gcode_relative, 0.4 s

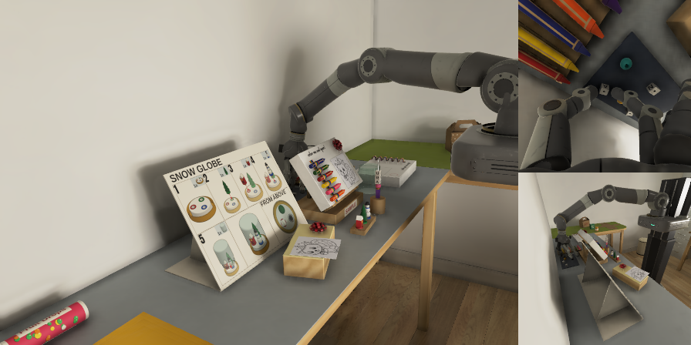R 799 -219 32, 14 10 -98, -58 81 0, 23, tips 0 -24 175, 30 125 157, 0 22 178, -30 125 157. Camera 4 1113 518, 56 -79 -27, -82 -56 -6

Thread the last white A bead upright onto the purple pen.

G91 G1 X-0.1 Y0.0 Z-1.2 A0.0 B0.0 C0.0 S17.3
M100 (thumb) 0.0 3.2 0.0
M100 (middle) 0.0 -3.6 0.1
